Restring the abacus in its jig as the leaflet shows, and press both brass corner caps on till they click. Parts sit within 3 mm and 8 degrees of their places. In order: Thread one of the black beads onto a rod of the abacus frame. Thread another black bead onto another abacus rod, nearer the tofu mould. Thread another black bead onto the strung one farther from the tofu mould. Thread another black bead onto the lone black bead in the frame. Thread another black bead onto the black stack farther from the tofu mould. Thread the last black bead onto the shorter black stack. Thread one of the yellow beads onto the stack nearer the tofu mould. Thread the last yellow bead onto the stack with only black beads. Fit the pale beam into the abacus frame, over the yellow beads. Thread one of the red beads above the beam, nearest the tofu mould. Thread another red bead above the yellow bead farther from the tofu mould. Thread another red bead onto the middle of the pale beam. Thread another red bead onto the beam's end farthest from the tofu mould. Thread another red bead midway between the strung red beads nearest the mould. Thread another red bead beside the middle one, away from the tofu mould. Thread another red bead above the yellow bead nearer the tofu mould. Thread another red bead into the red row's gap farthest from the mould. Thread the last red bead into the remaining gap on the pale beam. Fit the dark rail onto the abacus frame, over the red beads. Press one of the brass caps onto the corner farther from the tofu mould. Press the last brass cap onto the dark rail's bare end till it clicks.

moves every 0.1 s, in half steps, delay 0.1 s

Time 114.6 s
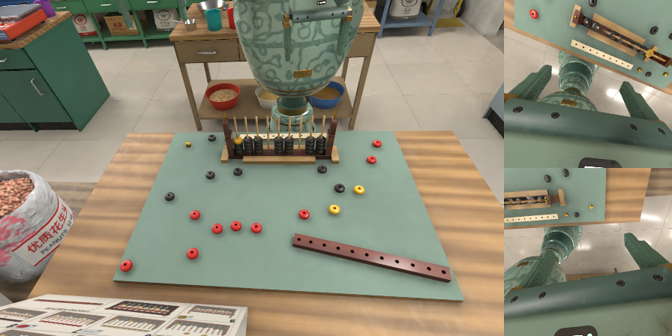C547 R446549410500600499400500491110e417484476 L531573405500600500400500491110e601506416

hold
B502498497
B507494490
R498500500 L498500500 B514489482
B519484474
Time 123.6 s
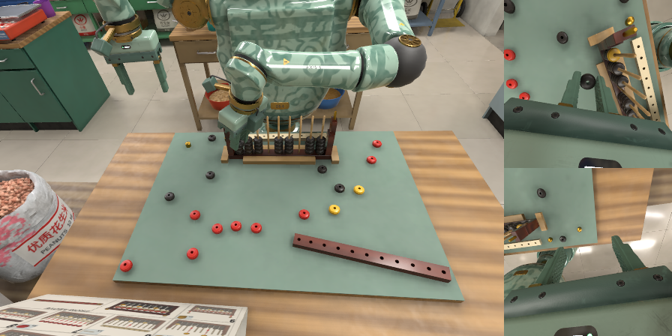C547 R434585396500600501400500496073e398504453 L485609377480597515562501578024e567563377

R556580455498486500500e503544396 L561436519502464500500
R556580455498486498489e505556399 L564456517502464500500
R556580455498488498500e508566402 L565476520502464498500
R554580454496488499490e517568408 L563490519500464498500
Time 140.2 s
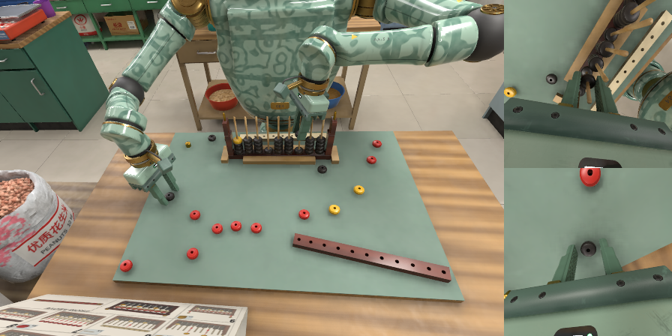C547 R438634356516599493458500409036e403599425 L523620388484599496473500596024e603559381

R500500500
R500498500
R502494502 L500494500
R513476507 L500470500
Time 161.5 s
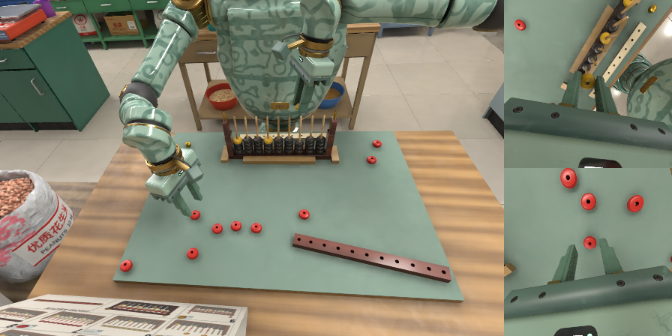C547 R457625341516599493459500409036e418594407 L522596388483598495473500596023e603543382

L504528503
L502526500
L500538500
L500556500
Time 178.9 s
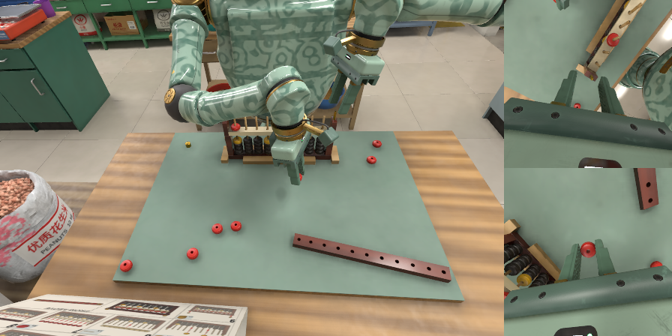C547 R518618356516598491458499409023e450590394 L546595384478597494473500596036e629550398

R483440584e455452489 L575568485501500494500
R483440584e460442488 L564580489
R484442585e466436487 L553586491501500496500
R485444583e472434488 L547588491
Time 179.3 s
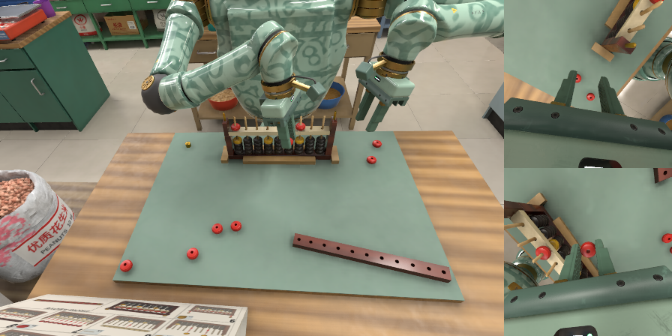C547 R514604376516598491458499409023e438578391 L564611381481598495473500596036e641560412

R487452571e479442492 L536576493
R489462553e487454495 L525556497498500498500
R493478531 L515532499
hold
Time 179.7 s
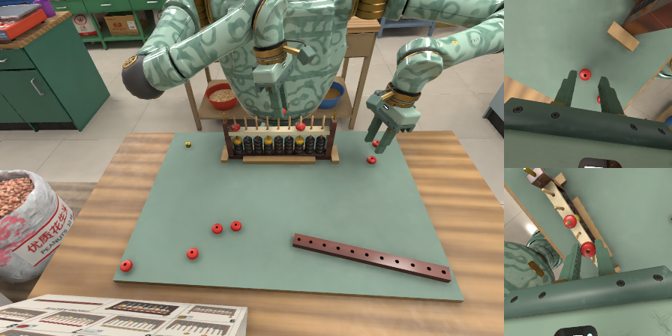C547 R511596388516598492458499409023e435569390 L570624380483598495474500596036e643564416

hold
hold
hold
hold
R500496500
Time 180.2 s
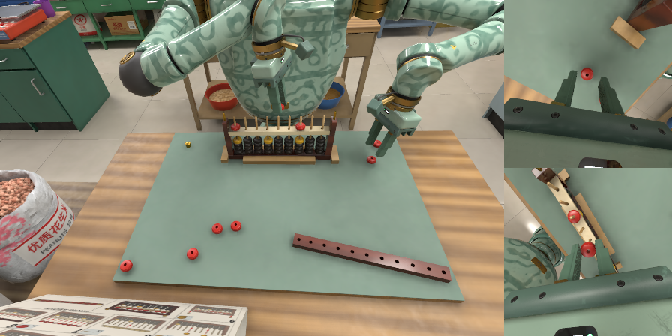C547 R511595390516598493458500409023e435568390 L571626380483598495473500596036e643564417

hold
hold
hold
R500512502 L500510500
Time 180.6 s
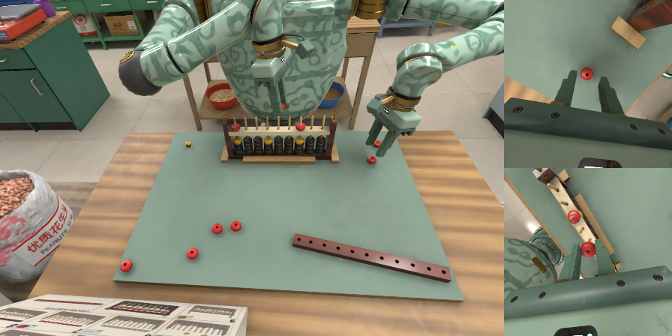C547 R511595390516598492458500409023e435568390 L571626380483598495473500596036e643564416

R497526504 L500520500
R497530504 L500526502
R500528502 L500524502
R500536502e502538509 L500528500
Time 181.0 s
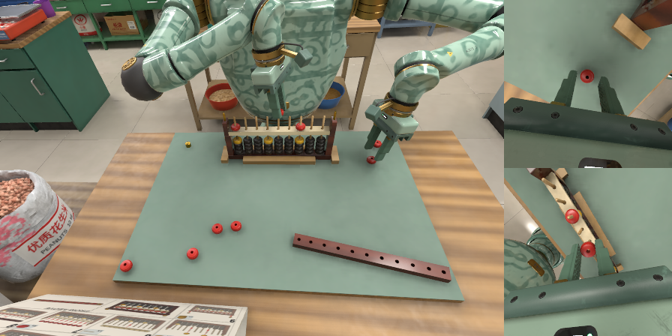C547 R511600390516598493458500409023e434573391 L571631380483598495474500596036e643566416

R500546502e501550513 L500530500
R500542502e501544513 L500524502
R500530502500500500513 L500514502500500500464
R500514502
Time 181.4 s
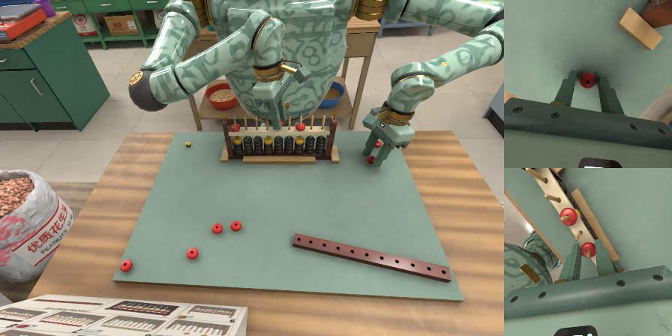C547 R510609390516598493458500409036e434581393 L571636380483598495473500596025e643569416

L500500500
hold
R500494500 L500496500
R500472500 L500476500
R498446498 L498452502
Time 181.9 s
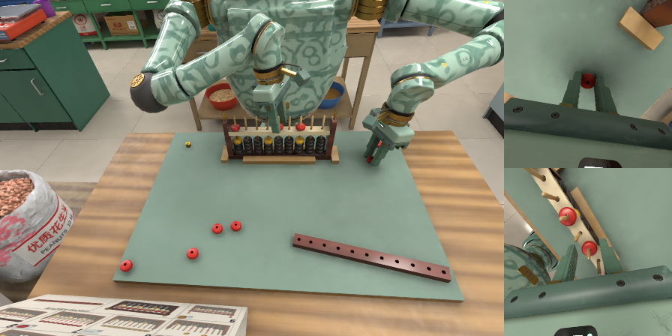C547 R510609390516598493458500409036e434581393 L571636380483598495473500596022e643569416

R483430484498506500500e484440489 L495426503
R462434468498514498500e465448501 L493408503
R437464448498522498500e446478515 L487400503
R424498435499526496500e439510528 L478402506
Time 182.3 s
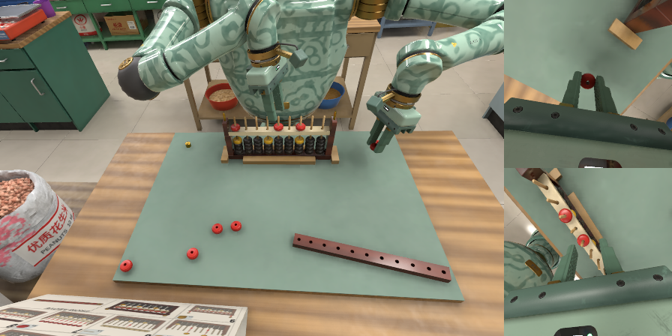C547 R505595385517598491452500412036e428570392 L570619380483598495473501596022e643561415

R417520430499528496500e439532536 L463408509502500498500
R417526428496528497500e447538538 L449414512
R417530430496528499500e458538536 L431434516
R419532430496528497500 L416454521
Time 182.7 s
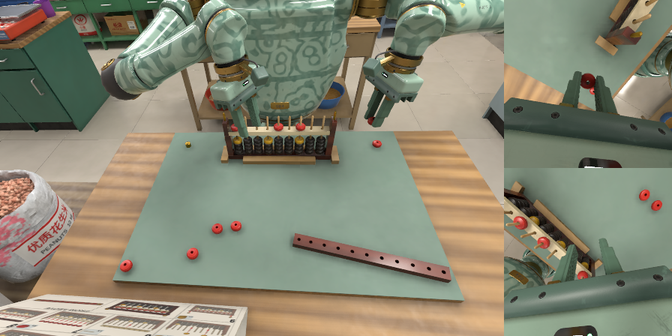C547 R488599369517598486436500424036e416577400 L561600381484598495473500596022e637553406

R419532430495528497500 L408472522
R419534430494528499500 L405486523
R419532430494528499500 L420498520
R419532430496528499500e494530519 L439504516
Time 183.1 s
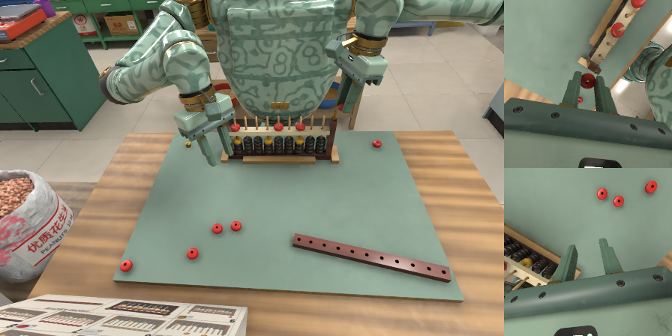C547 R473605356516597481423501436036e411582405 L544595385484599495473500596022e624548394

R419530430494528499500e501530515 L467504510
R419532430494528499500
R419532430494528499500
R420532430494528501500
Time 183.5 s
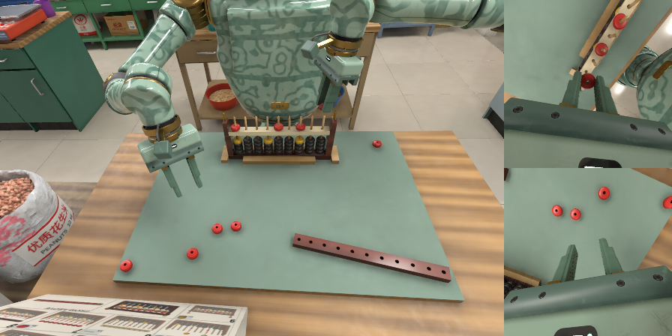C547 R456612340514596476412501453036e411587408 L536596387484599495473500596022e617547389

R419530428494528501500
R419530428494528501500
R417530430492528500500
R420528432492528500500
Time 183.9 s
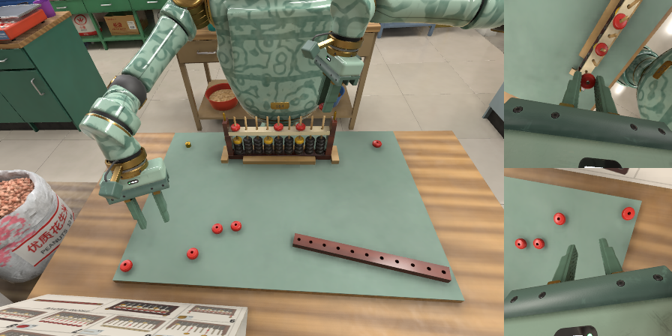C547 R439618325509595471404501472036e413588407 L536596387483598495473500596022e617547389

R433524441494524501500
R448518455496518501500
R473510474496510501500
hold
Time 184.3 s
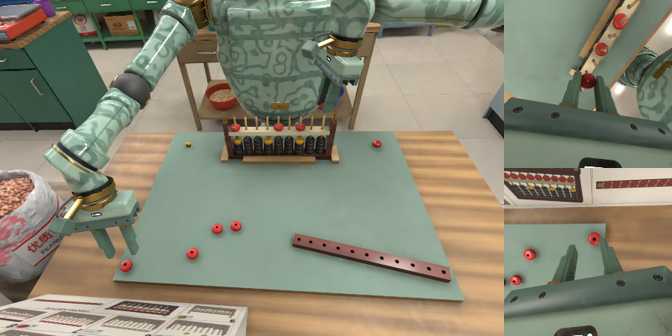C547 R424624311504594467401501490036e419584401 L536596387483598495473500596022e617547389

L500498502
hold
hold
hold
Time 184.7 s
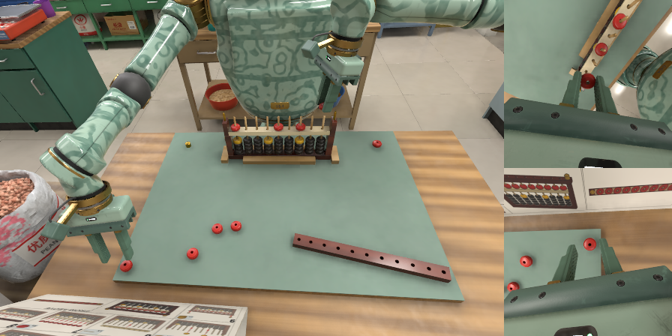C547 R424624311504594466400500490036e419584401 L536596387483598495473500596022e617547389

R500508500 L502512502
R498518498 L505524503
R501524496 L504528503
R500524498500502502500 L502526500
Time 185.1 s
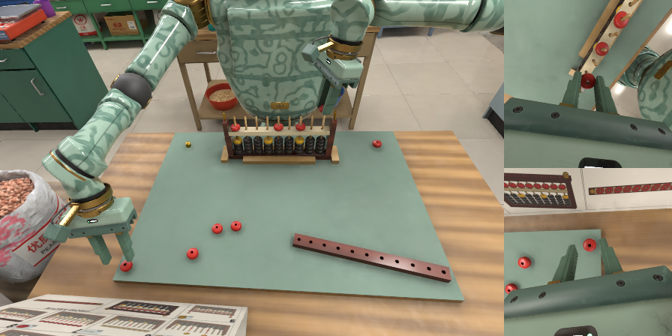C547 R423627310504594466400500490036e420585401 L537599387483599495473500596022e618550389

R500526500 L500534500
R498530502500500500500 L502544502
R500524500 L500542502
R500514500500500500464 L500532500500500500514
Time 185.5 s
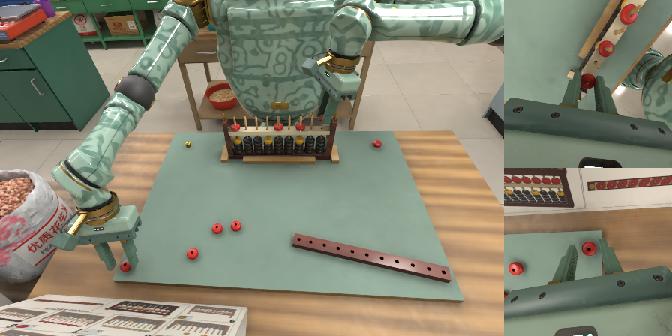C547 R423632310503594466400500491036e421586401 L537606387484599495473500596022e618554389

hold
hold
hold
R502496502
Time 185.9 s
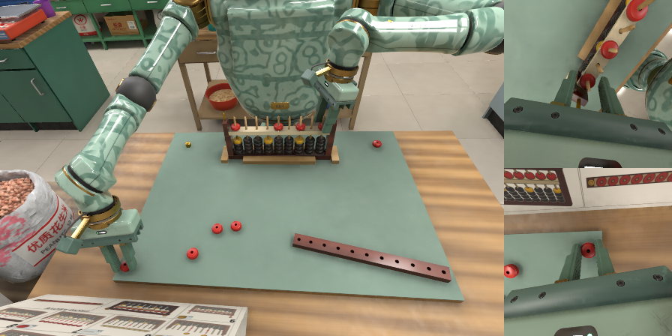C547 R423634310503594466400500491022e421587401 L537610387484599496473500596036e618557389

R512480513500496500500
R525464526500490500500
R544458546500484500500
R561458562500478498500
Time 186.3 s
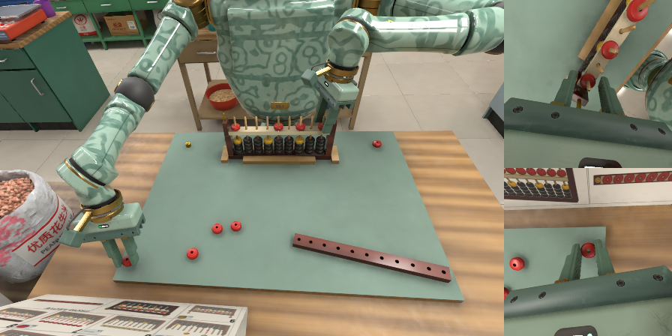C547 R427629314504594466401499486022e417590405 L537610387484599496473500596036e618557389

R571460572502474498500
R572462574502474498500 L500494502
R572466576502474498500 L500472502
R574468579502472498500 L498448500
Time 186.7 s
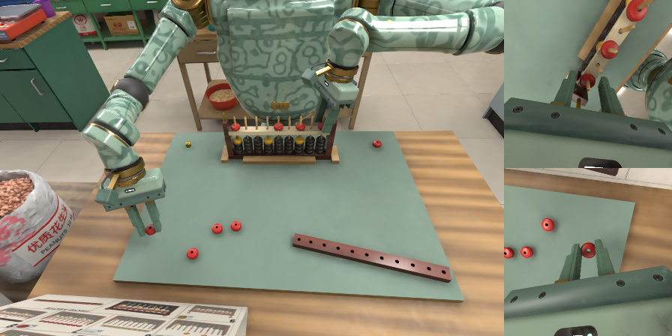C547 R439622327509594466404499471022e411592411 L537610387484599496473500596036e618557389

R574466577502472498500 L486436487500498502500
R574466577502472498500 L469440473
R572466576502474498500 L447476452499496504500e456498475
R572466576502474498500 L429514436497494505500
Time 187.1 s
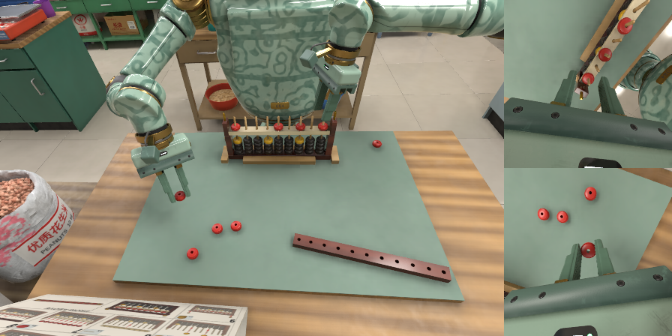C547 R454615343516594469412499453022e407592415 L534598384483598495472500596036e615549388

R572466574502472500500 L422536431498494508500
R574464577502472500500 L423542429496494507500
R574464579502472498500 L423544429496492507500
R572466576502472498500e513480478 L422544431496492507500
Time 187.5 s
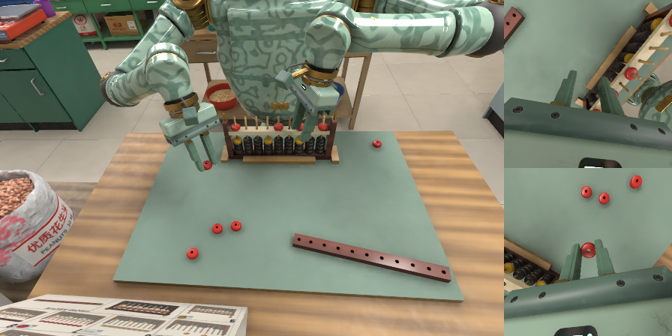C547 R469608359521594472422498437022e405588413 L519603369479598494468499595036e602555381

R572466576502472498500e520480472 L422544431496492509500
R574464577502474498500e523474466 L423544429494494509500
R574464579502474498500e529468461 L423542429494494507500
R572464576502474500500e536464456 L423542429494492507500
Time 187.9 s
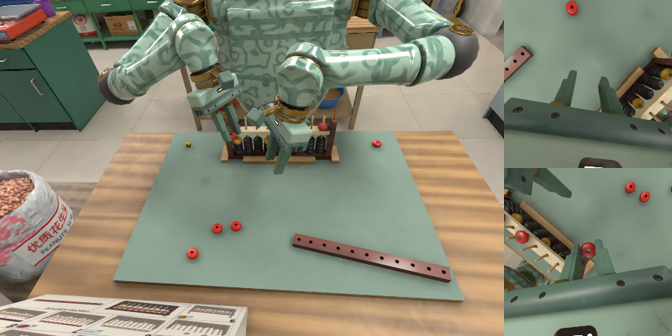C547 R484601376526594477436499423022e408583408 L503613354475596491464499593036e586564378

R560470566502476500500 L423544429496492509500
R547478551500482498500 L426542432496492509500
R526488530500490498500 L436538442494494507500
R510494512 L450528455495496505500
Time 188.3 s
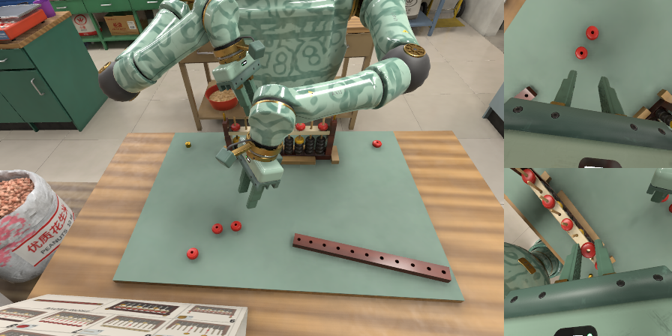C547 R496595389529594482449499414022e415577400 L488622339471595488459498591036e567570378

L471516474
L490506490496498501500
hold
hold
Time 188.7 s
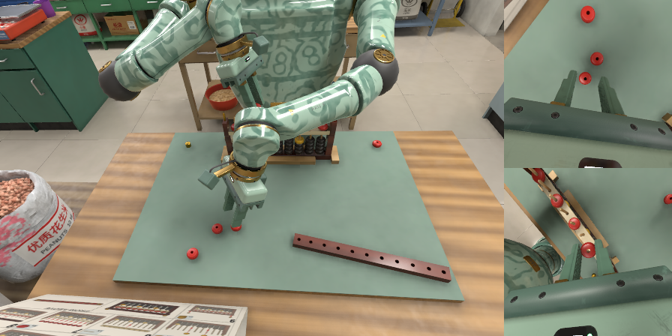C547 R497594391530594483450500413022e416576399 L481626332469594486457499590036e557572380

R500512500 L502510500
R498526500 L502520500
R500528502 L502526500
R500526502 L500526500
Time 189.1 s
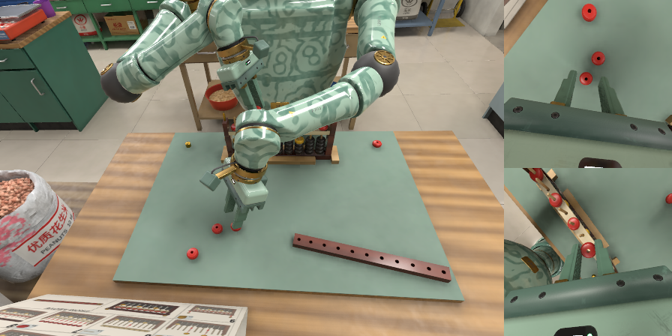C547 R497597391530594483450500413022e416578400 L481628332469594485457500590036e558573381

R500536502e503540515 L500528500
R500546502e504552521 L500530500
R502544500 L500526500
R502530500500500500514 L500514500500500502464
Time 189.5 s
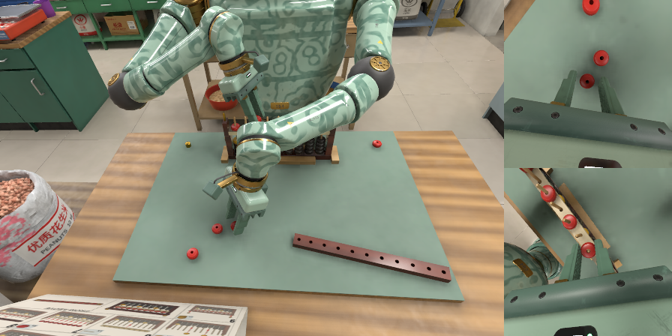C547 R497605391530594483450500413022e416587404 L481634332469594485457500590036e556577382

R502516502
R500502502
hold
R500494500
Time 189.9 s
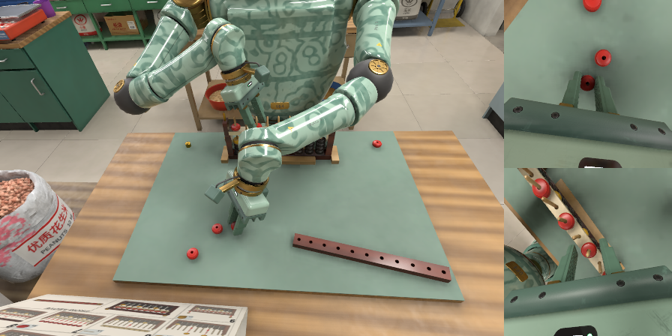C547 R497609391530594483450500413036e416590406 L481636332469594485457500590022e556578382

R502472500
R498446500 L502494502
R482428488500498502500e488434479 L508478512
R464424474502498502500e475434491 L515462526
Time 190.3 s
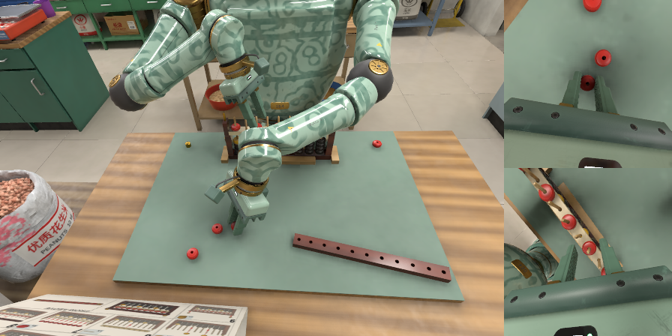C547 R497603391530594483450500413036e416584403 L481636332469594485457500590022e557578382

R441442459503498505500e463454511 L529450547500502500500
R421466447505498505500e454476527 L542444564500504498500
R410486441505496507500e454492533 L548444575502504498500
R410496441505496507500e463498531 L549448578504504499500
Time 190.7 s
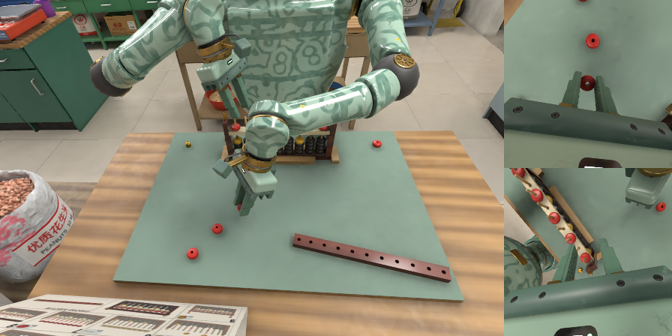C547 R483591381527595486452501412036e406574406 L488625343469594484458501591022e574573378

R423500449503496507500e475500523 L551450578502506498500
R441502461501498506500 L551450580
R468502479 L551450580502504498500
R489502494500500502500 L551450580502504498500
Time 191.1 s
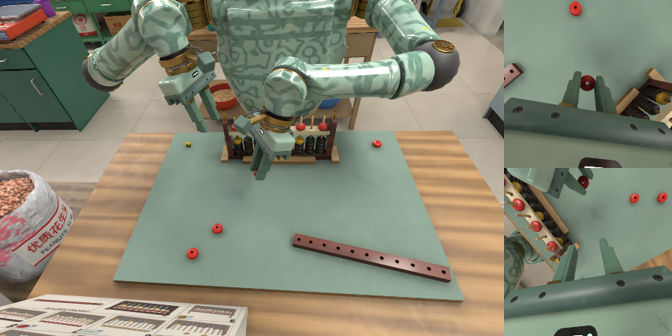C547 R469591371524596488454500411036e402574409 L496615357468594485460501592022e585568378

L551450580502504498500
L551450578502504498500
L551450578502504498500
L549452578502504498500
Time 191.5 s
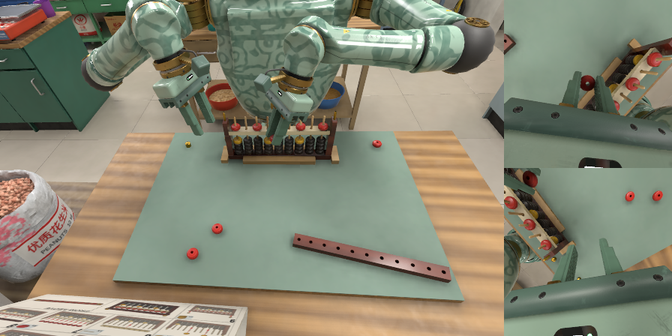C547 R468591370523597488454500411036e402574410 L507605373468594486462501593022e596560379

L543460566502504498500
L533470550502504498500
L517482528
hold
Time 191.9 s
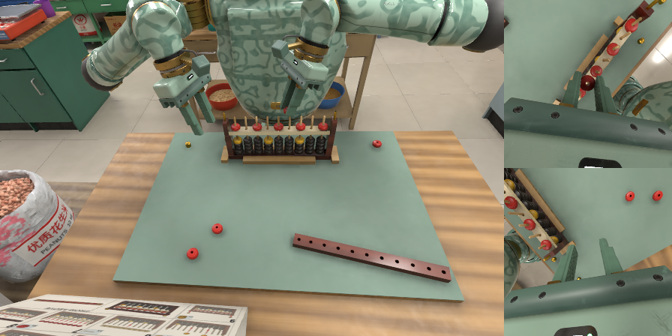C547 R468591370523597488454500411036e402574410 L516596388468594488465500594022e604551382

hold
L500500502
L502502502
L500514502
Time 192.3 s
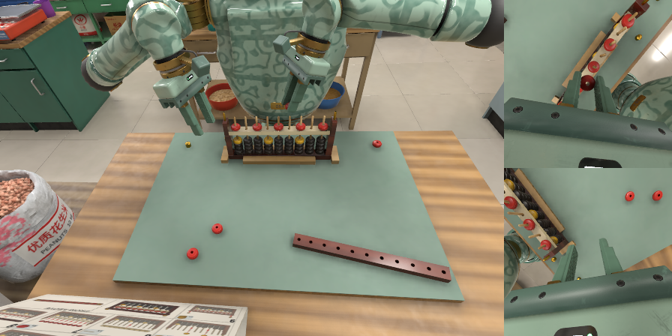C547 R468591370523597488454500411036e402574410 L516596388468594488465500594022e604550382

L498526500
L498528500
L498526500
L500530502
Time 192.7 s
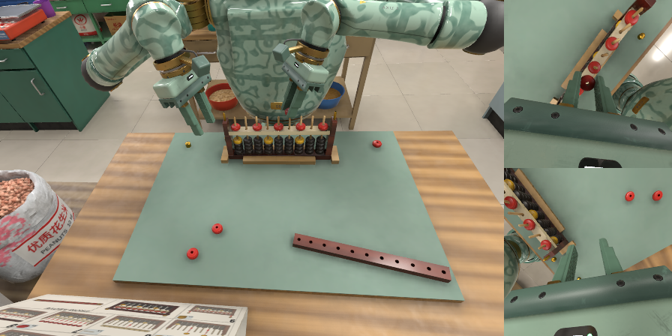C547 R468591370523597488454500411036e402574410 L515600388468594488465500594022e603554382

L500536502
L500534500
L500526500500500500514
L500516502
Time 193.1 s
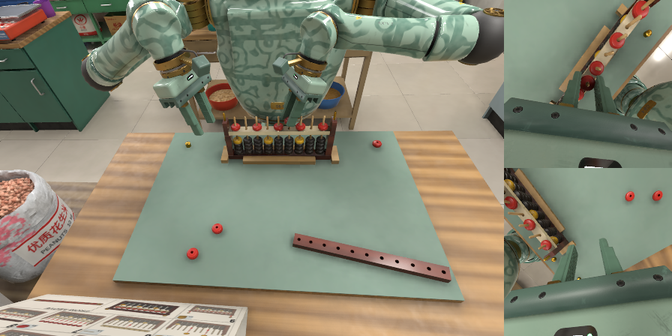C547 R468591370523597488454500411036e402574410 L515607388468594488465500594022e603559382

L500504502
hold
R500502498 L500492500
R502518480502498502500 L502470500
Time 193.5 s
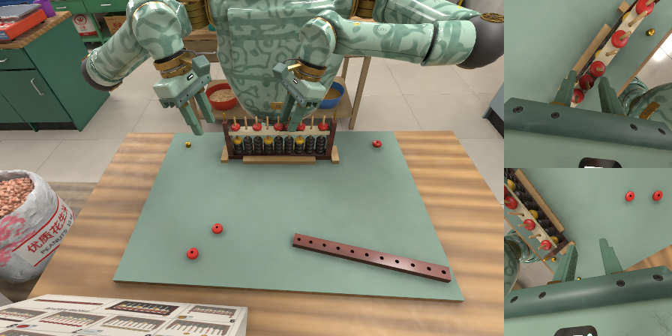C547 R468591370523597488454500411036e402574410 L515609388468594488465500594036e603560382

R503538458 L506446501500502500500
R505556436501498504500 L534436503500512500500
R506568422501498504500e556554477 L564442507500522498500e567476530
R507574416501498506500e566558475 L592462509501532496500e591496545
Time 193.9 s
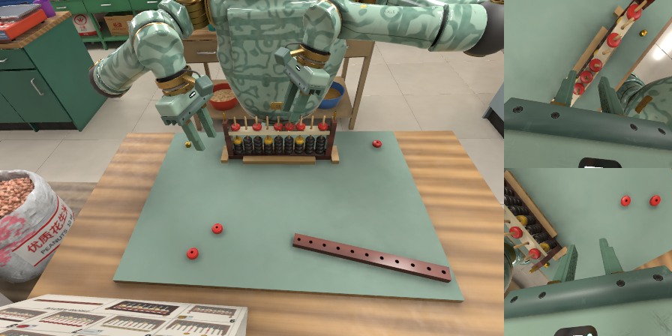C547 R469600359521597490455500410036e410582406 L520598389468594490470500596036e611553385

R507576416501498506500e572554476 L606482510501536496500e602510560
R505576415501496506500e579546475 L610504511501538494500
R505574417501496506500e583536476 L610520513501540494500
R506564432e572524480 L606538512499538494500
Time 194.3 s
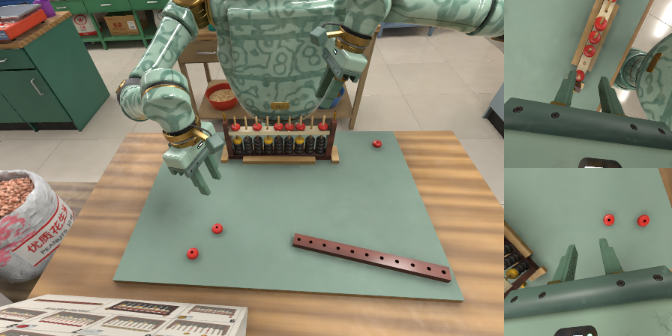C547 R470614343518598492457501410036e422590402 L539595391468595497493500600036e627555395

R505548448499500504500e554512485 L604552511499536496500
R502526470 L598564510499534496500
R500508490 L590572509499532494500
R498500500498500502500 L584578509499530494500
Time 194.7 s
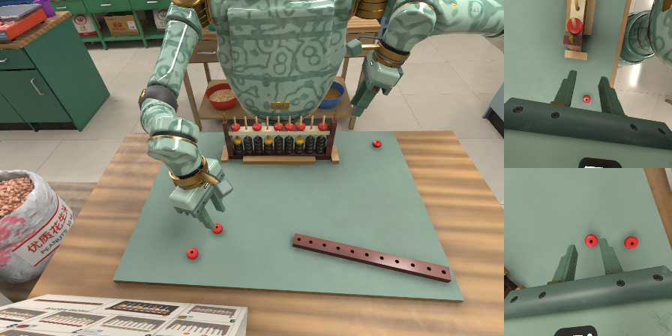C547 R471625332516599494458501409036e434593398 L563607394472596506522501598036e645562420

L580580508499528496500
L564572505498522498500
L546558505498514498500
L524532503498508498500
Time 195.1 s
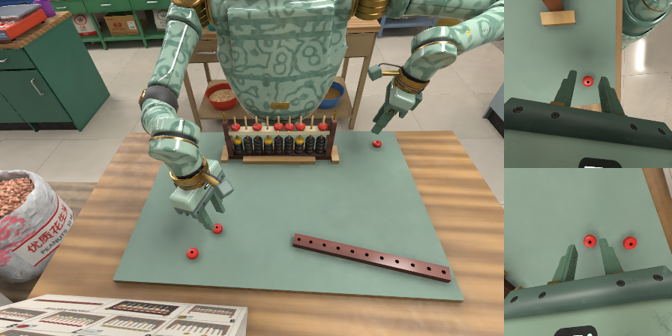C547 R471625332515599493458500409036e434593399 L576622395475596510539500592036e650563430

hold
L500500500
hold
R500502500
R500520498
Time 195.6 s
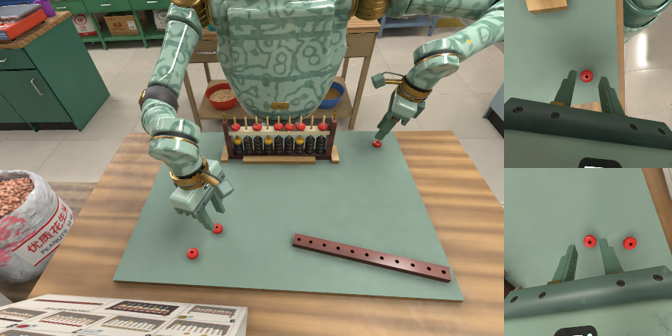C547 R471625332515599493458500409036e434593399 L579626396476597511542500591036e650563432

R500538498
R500542500
R500534500
R500524500498500500500
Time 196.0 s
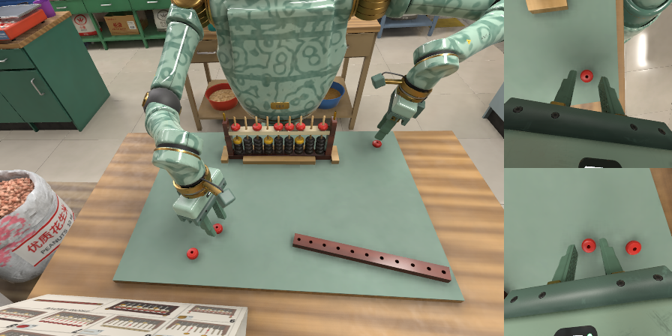C547 R471631331516599493458500409036e435595400 L579626396476597511542500591036e650563432

R500516502498500500464
hold
hold
hold
